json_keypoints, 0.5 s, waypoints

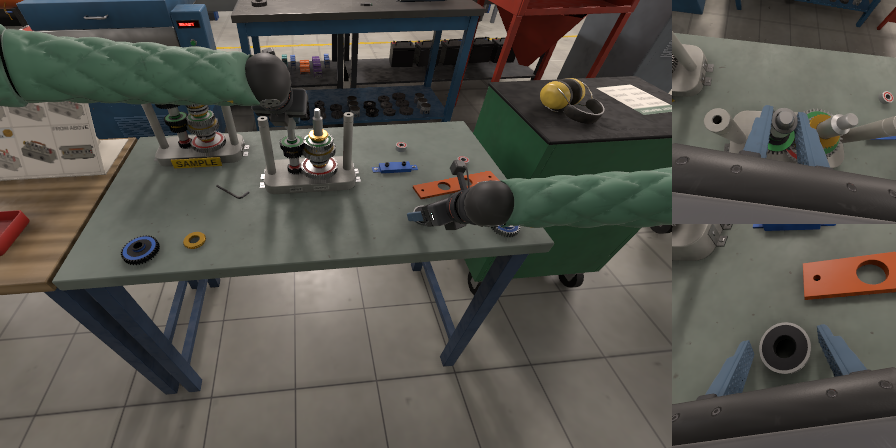R 697 -287 22, 67 24 -70, 34 -94 0, 73. L 885 31 191, 70 -12 -70, -18 -98 0, 26. Base. Head -6 45. Camera 143 -11 576, 69 -7 -72, -10 -100 0
{"right": {"points": [617.3, -315.8, 106.5, 681.3, -242.8, 22.0, 713.1, -330.2, 21.8]}, "left": {"points": [800.8, 45.9, 275.6, 880.7, 8.6, 191.0, 888.7, 53.6, 191.1]}, "base": [0.0, 0.0, 0.000], "head": [-0.097, 0.793]}

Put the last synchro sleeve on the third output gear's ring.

{"right": {"points": [616.9, -315.7, 103.4, 690.0, -267.9, 18.8, 703.4, -304.6, 18.6]}, "left": {"points": [800.9, 46.1, 244.6, 882.8, 21.5, 159.8, 886.3, 41.2, 159.9]}}
